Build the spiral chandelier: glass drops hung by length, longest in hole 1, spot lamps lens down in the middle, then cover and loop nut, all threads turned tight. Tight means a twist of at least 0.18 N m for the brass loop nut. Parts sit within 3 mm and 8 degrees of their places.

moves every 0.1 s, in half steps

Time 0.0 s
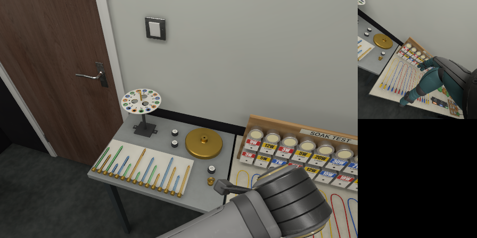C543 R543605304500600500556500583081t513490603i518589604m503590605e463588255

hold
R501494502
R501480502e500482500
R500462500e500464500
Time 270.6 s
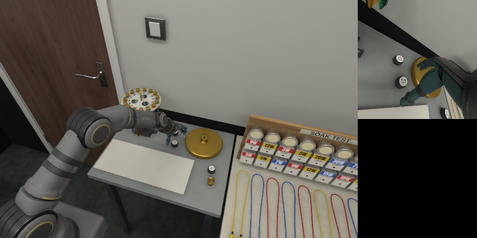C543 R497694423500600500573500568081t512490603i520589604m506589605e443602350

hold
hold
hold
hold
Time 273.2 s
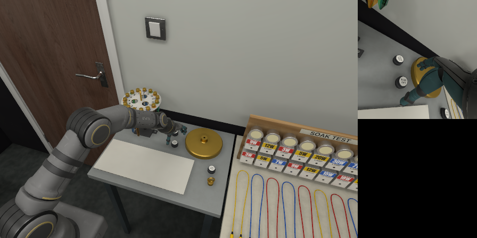C543 R497694423500600500573500568081t512490603i520589604m506589605e443602350

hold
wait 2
R496510504t500509501i500491501m500494500
R494522508t500515501i500485501m500489500
R493534510t500515501i500485501m500487500
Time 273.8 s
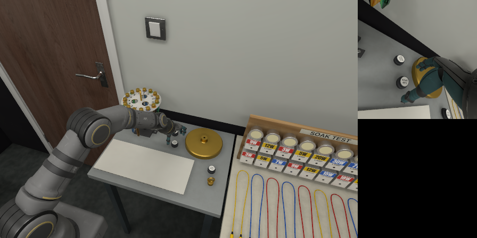C543 R497694423501600500573500568078t513495604i520584605m506586605e442603351

R494538505t500512500i500487500m500488500
R497536503t500510500i500494500m500488500
R500530500t500505500i500495500m500493500
R500522500501500501500t500504500i500496500m500495500
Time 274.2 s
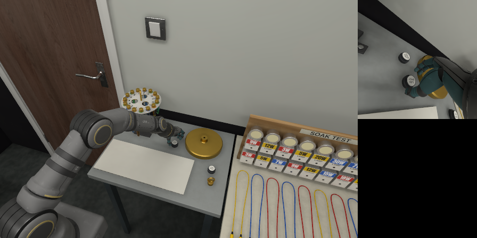C543 R496702425500600500573500568046t513511605i520569605m505569605e442607354

R500514500i500498500m500499500
Rt501512498i499494499m500495499
Rt500501500i500499500m500499500
Rt501512498i500493499m500493499
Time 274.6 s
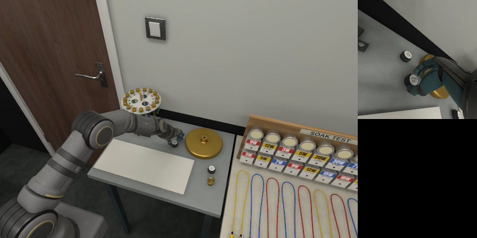C543 R496703425500600500573500568035t513517604i520564605m505566605e442609354

Rt500496501i500502501m500500501
hold
hold
Rt500503500i500496500m500497500
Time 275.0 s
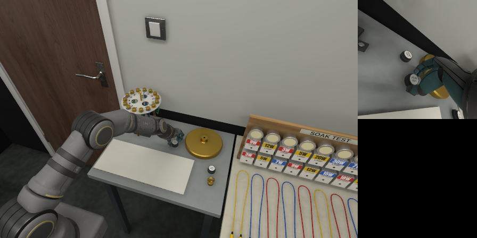C543 R496703425500600500573500568038t513515605i520566606m505565605e442609354

Rt500506500i500494500m500495500
Ri500494500m500495500
Rt500505500i500494500m500495500
Rt500505500i500494500m500495500
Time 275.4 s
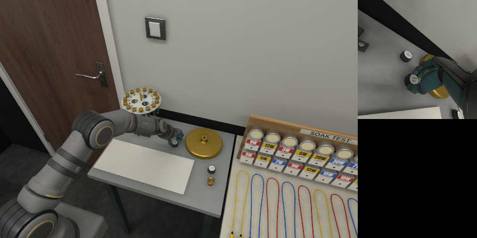C543 R496703425500600500573500568027t513520605i520559606m505560605e442609354

Rt500500499i500499500m500494500
Rt500504499i500497499m500498499
Rt501513497i499494498m500496498
Rt501520494i499491497m500494497
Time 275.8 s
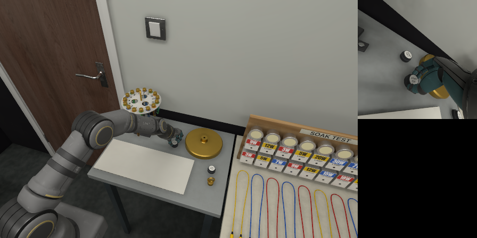C543 R496703425500600500573500568024t513520605i520557605m506557605e442609354

Rt502521494i499490498m499492497
Ri499490497m499491497
Ri499489497
hold
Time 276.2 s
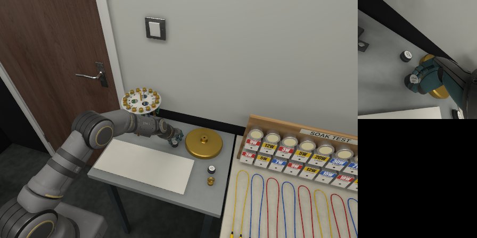C543 R496703425500600500573500568022t513522604i520557605m505557605e442609354

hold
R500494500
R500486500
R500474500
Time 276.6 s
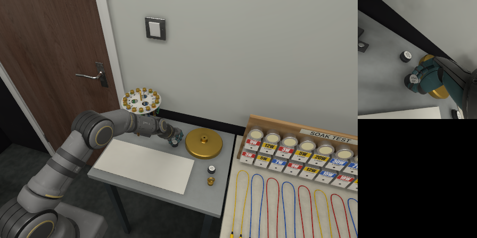C543 R496703425500600500573500568022t513522604i521557605m505557605e442608354

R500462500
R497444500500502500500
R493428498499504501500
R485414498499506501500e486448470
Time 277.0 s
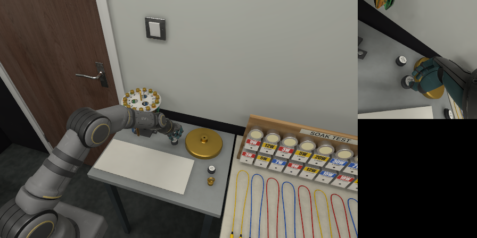C543 R495694425500600500574500567005t514533602i520550604m505552603e441603351

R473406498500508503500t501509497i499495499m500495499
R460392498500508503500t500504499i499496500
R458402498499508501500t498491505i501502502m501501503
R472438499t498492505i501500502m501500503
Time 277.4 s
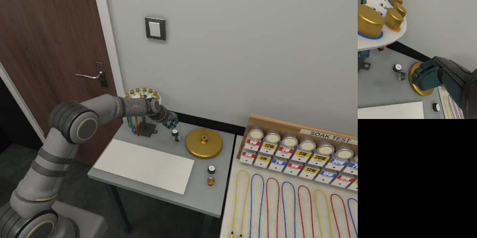C543 R489676424499600500577501564000t514538601i519547604m505548603e436592346

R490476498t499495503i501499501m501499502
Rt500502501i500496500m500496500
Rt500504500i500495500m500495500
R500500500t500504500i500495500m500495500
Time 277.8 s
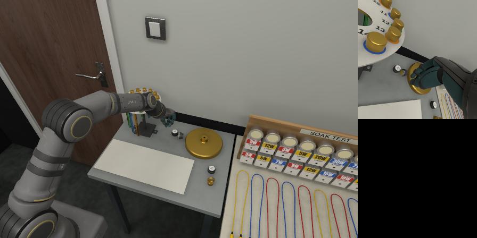C543 R488673424499600499578501563000t513534604i520546605m506546605e435591345

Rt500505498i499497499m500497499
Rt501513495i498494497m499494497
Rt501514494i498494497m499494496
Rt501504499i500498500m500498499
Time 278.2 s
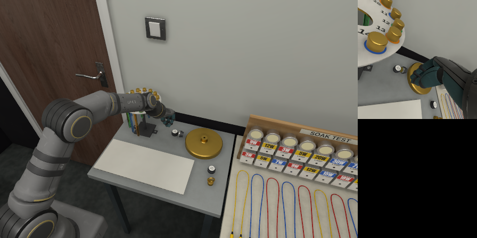C543 R488673424499600499578501563000t512538604i520543605m505543605e435591345

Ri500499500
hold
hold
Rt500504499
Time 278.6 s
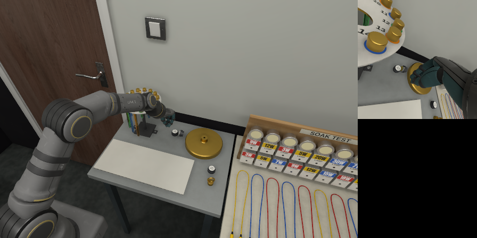C543 R488673424499600499578501563000t513537604i520543605m506543605e435591345

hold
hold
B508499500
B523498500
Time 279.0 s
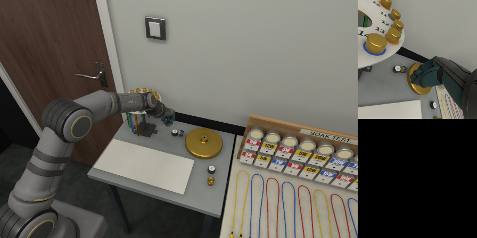C543 R488672425499600500578501563000t513537604i520543605m506543605e435591346

B539496500
B549495500
Rt500503498m499499499 B551495500
B546496500
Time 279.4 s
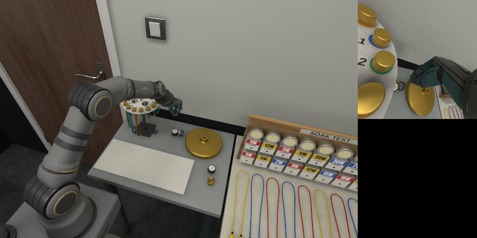C543 R497673445499600499578502563000t513537604i520543605m505543605e443591363

Rt500503499 B535497500
Rm500498499 B518498500
hold
hold
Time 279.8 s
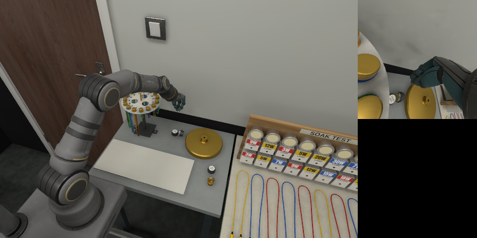C543 R499673451499600499578501563000t513537604i520543605m505543605e446590372

Rm500498500
hold
hold
Rm500498499
hold
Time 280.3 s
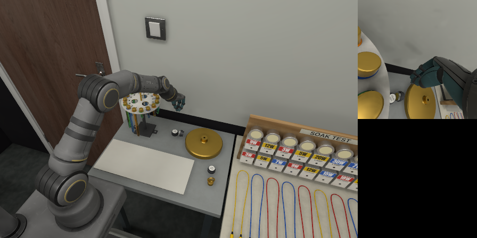C543 R499673451499600499578501563000t513536604i520543605m505543605e446591371

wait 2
Rt500496501i501507502m499496497
Rt500481503i500522503m499490483
Rt498468502i496535501m499490468
Rt499464499i494535497m500496466
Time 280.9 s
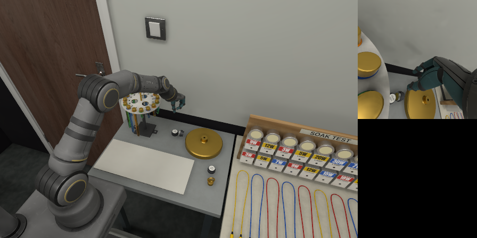C543 R499673451499600499578501563024t512514607i519570608m504532580e446591371

Rt501472497i495525496m501504476
Rt501481496i495513496
hold
Rm500501498
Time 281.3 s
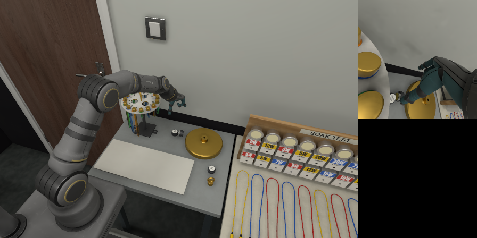C543 R499673451499600499578501563058t513491603i513586605m505536563e446591371

hold
hold
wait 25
R503494500495496510500t500508502i500497501
R507488499492490518500t500514502i500491501
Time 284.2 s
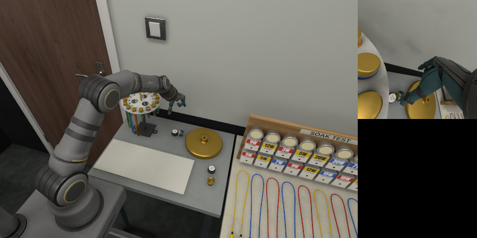C543 R499673451496600498577505564055t513493604i513584605m505537562e447591371

R517490495492482532500t500516501i500488500
R526498487496472539500t500512500i500490499
R539516477505464544500t500501500i500495500
R548534466517458545500t500506500i500495500
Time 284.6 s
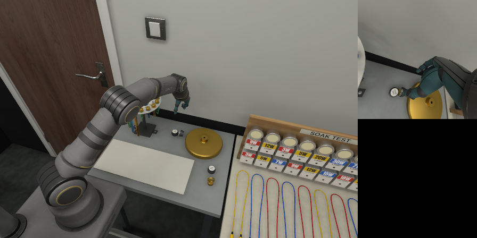C543 R503673448474596493561522576037t513505605i513572606m505537562e460597367

R554556458528456539500t500503500i500497500
R554570455537458534500t500505500i500496500
R544574459539464524500t501512499i501488499m500500497
R532572467536472516500t500501500i500498500m501500500
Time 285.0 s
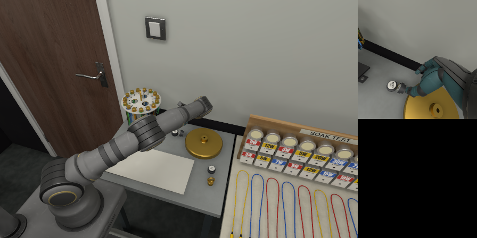C543 R512685441456590504537514592023t513514605i513563605m505537561e477614357

R519562480531480507500t500497500i500503500m500500501
R510550488524486502500
R505530493517492501500i500504500
R500516497
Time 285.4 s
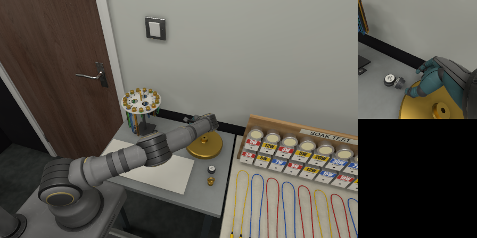C543 R514693439453587513529501596031t513509605i513569605m505537562e483625352

R500506500504498499500
hold
hold
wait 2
R489508502
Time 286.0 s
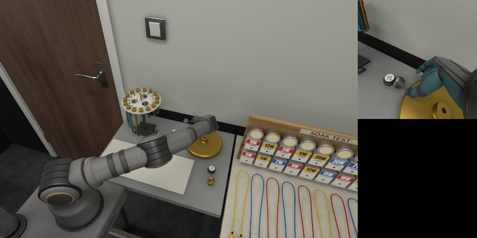C543 R514694439454587514528500596031t513509605i513570605m505537562e483626351

R480518505
R473526509
R471530510
R470534512
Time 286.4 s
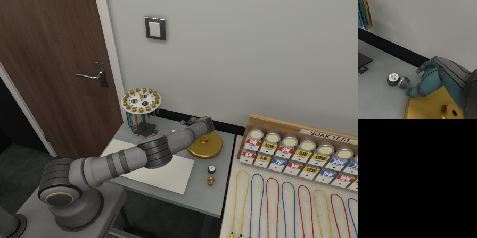C543 R510698440453587514528500596031t513509605i513570605m505537562e483627351

R473536509
R479534506
R484530504
R490522504
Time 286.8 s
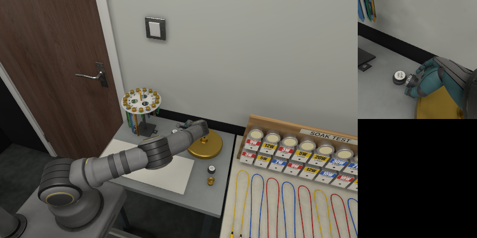C543 R505704441453587514528500596031t513509605i513570605m505537562e483629351

R494514503
hold
hold
R500500500
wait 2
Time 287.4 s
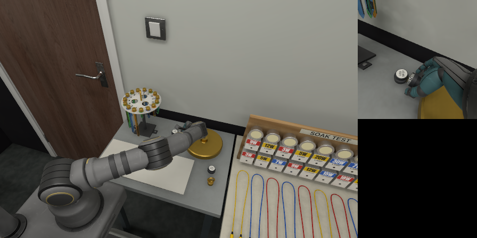C543 R505706442454587514528500596031t513509605i513570605m505537562e483630352

Rt500506500i500495500
hold
Ri500495500
Rt500504500i500495500
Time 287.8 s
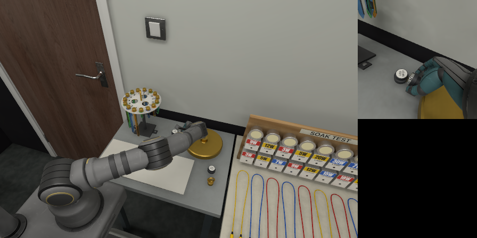C543 R505706442454587514528500596023t513515605i513565605m505537562e483630352

Rt500504500i500495500
Rt500504500i500495500
Rt500505500i500495500
Rt500501500i500499500
Rt501511497i501489497m500500499
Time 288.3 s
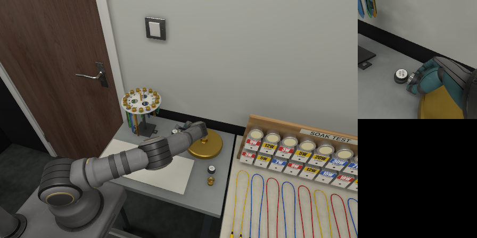C543 R505706442454587514528500596019t513518605i513561606m505537562e483630352

Rt501520494i502480494m500500497
Rt502527491i503474491
Ri504475491m500500497
Rt502526491i505474490m500500497
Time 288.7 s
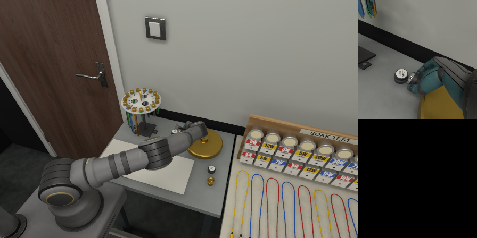C543 R505706442454587514528500596015t513520604i514559605m505537559e483630352

hold
Rm500500497
Rt507525491i494474489
Rt511525491m500500498
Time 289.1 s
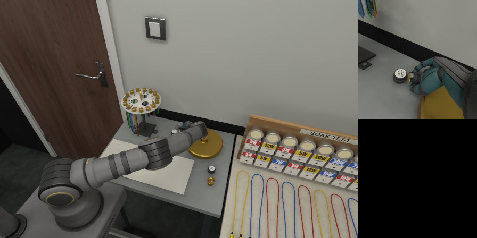C543 R505706442454587514528500596014t507521604i519558605m505537556e483630352

Rt513525491i495474489m500500498
Rt509527491m499497498
Rt502527490
Rt497527490i505474490
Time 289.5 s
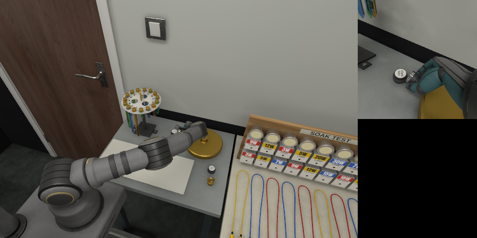C543 R505706442454587514528500596014t517520604i512558605m504534554e483630352

Rt496527490m500499500
Rt496527490i505475491
hold
hold
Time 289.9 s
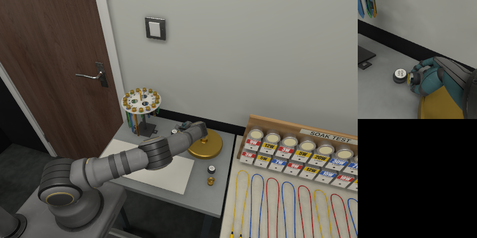C543 R505706442454587514528500596007t503524602i527554605m504534554e483630352

hold
hold
hold
R501498499
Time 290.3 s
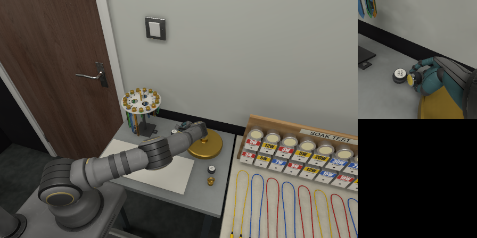C543 R505706442454587514528500596002t499529600i529553604m504534554e483630352

R504492499
R504484499
R504474499
R501464499
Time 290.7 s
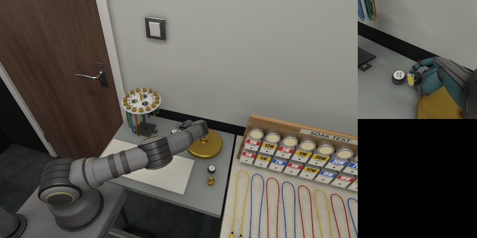C543 R505703441454587514528500596002t499529600i529553604m504534554e483629351

R500456500499500499500
R497460500498500489500
R496466498497502476500
R493474493496502466500
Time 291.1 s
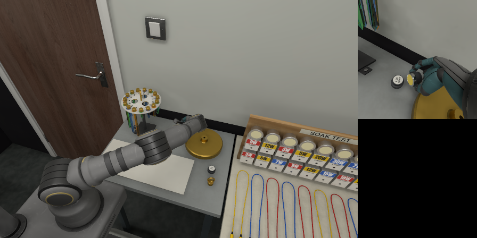C543 R505696441462591513529499596002t499529600i529553604m504534554e482621350

R489476488495502459500
R483480475492500453500
R476482462491500446500
R471488445490500442500
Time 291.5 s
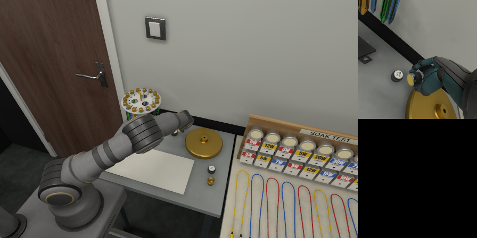C543 R503693436491599508528494596002t499529600i529553604m504534554e477606348

R466494431490500442500
R464500416488500443500
R464504408487500444500
R467508405485500446500
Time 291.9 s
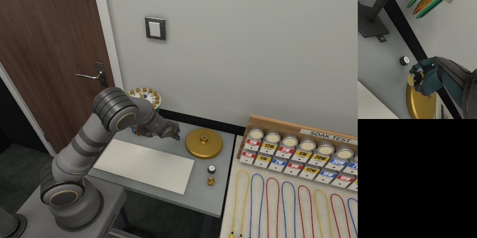C543 R498693421526597502525491596002t499529600i529553604m504534554e461588352

R470510408484502447500
R475516417481504444500
R480520431478504444500
R485528451472506444500
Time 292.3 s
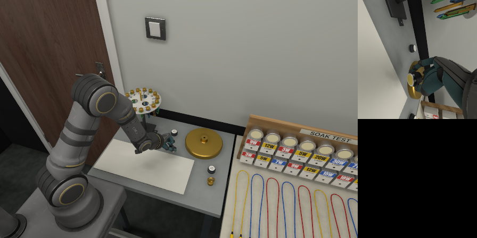C543 R494695407557582492524493597002t499529600i529553604m504534554e448584360

R489532467472508447500
R492530483476508457500
R495524491483506470500
R499514499489504483500
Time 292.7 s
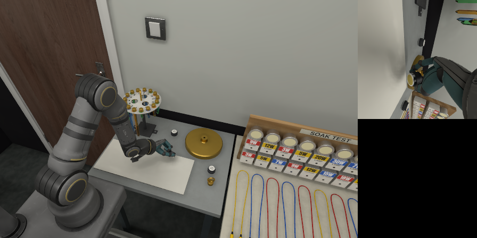C543 R494699403574564479528499596002t499529600i529553604m504534554e444590372

R500508500
R500504500497500497500
hold
hold
hold
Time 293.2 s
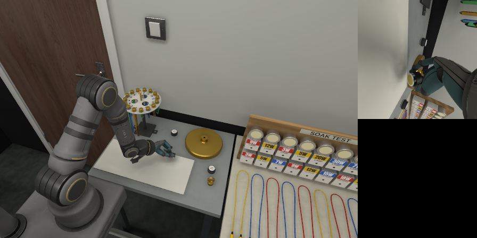C543 R494700403576562478528500596002t499529600i529553604m504534554e444592374

hold
R501504501t513501504i491493498m501503509
R501506501i486509501
R500508500t513499503i485510501
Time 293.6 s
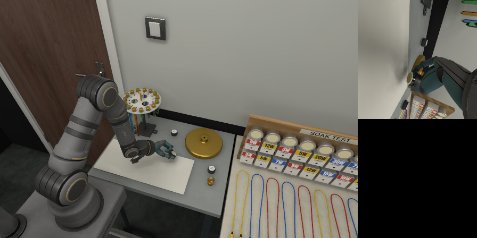C543 R494701403576562478528500596013t507523605i520561606m505536561e444593375

R500508500t507508499i491502499m500501501
Rt500510497i497491498m500500497
Ri500489498
Rm500500497
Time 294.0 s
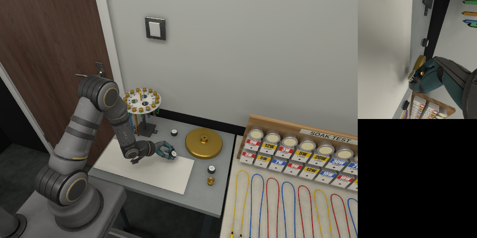C543 R494702403576562478528500596012t509525604i514564605m505536560e444594375

Rm500500497
hold
hold
R500504500499500496500m500500497
R500508500498500489500e504520516
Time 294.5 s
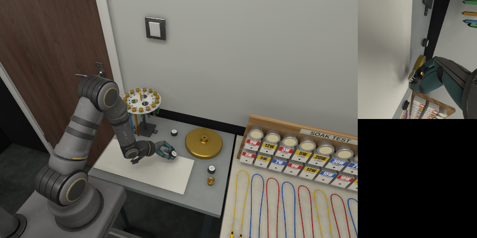C543 R494702403576561478528500596012t508525604i514564605m505537556e444594376

R500512500496500484500
R500512500496500487500m500501498
R499512501499500493500
R497508500
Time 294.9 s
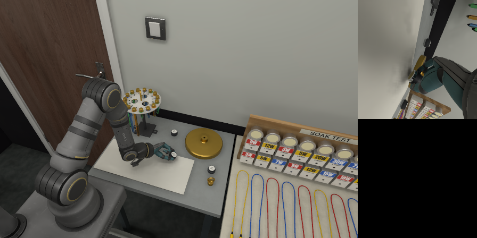C543 R494704403581555477528500596013t507525604i514564605m505537553e445598379

R496506501
R493504501
R491504502
R491506502
